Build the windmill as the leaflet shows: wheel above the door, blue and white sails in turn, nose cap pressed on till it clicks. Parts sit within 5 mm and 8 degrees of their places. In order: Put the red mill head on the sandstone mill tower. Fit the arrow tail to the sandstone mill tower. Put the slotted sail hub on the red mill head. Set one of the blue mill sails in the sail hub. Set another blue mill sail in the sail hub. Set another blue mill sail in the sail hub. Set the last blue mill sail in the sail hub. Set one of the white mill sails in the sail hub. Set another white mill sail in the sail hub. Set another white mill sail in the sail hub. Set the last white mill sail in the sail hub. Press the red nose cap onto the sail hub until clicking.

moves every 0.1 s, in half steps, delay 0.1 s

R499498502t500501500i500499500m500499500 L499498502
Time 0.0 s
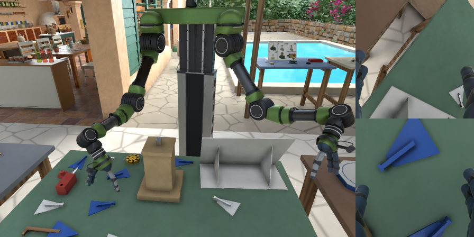C526 R411681446494599484406500533126t500425646i512574647m488574647e435615538 L641646422491594468414477455126t500575645i512426647m488426647e605616511

R499496504496498501500t500509500i500491500m500491500 L495490509497500497500
R499492508489494501500t500512500i500488500m500488500 L491478520494498494500
R501484515481488500500t500511500i500489500m500489500 L482462536487498487500
R501476521475482500500t500510499i500490499m500490499 L472446554480496483500
R502470526468478502500t500511500i500489500m500489500 L462430570475496479500
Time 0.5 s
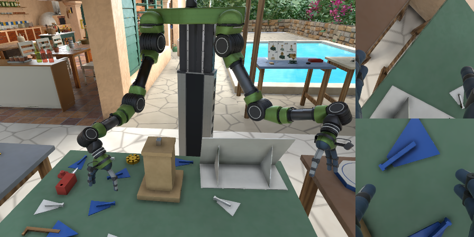C526 R411680447494598479405501531108t500437646i512562647m488562647e436617541 L640644424494594465414478455126t500575645i512426647m488426647e603619514

R503466528465478503500t500511500i500489500m500489500 L457422581474496477500
R503466528465478503500t500503500i500498500m500498500 L452414588471496474500
R506466527465476503500t500511500i500491500m500491500 L449410593469496471500
R504466527463476503500t500502500i500498500m500498500 L448406595468494470500
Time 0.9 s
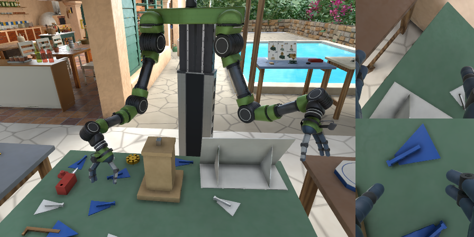C526 R412675450497592462402504518086t500448646i512551647m488551647e439624551 L634632435507588452412483456126t500575645i512426647m488426647e594628525

R504468527463476503500t500511500i500491500m500491500 L447404596468494470500
R503470524468478502500t500498500i500501500m500501500 L449410591469494473500
R503474522472482501500 L456422578474496477500
R503480516481488500500 L469444555480498483500
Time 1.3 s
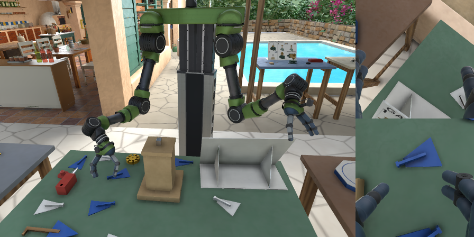C526 R412670454502583444400505504073t500455646i512545647m488545647e441628559 L626617450523575438411490455126t500575645i512426647m488426647e584634538

L484468530
R501494503496496501500
R502498501
hold
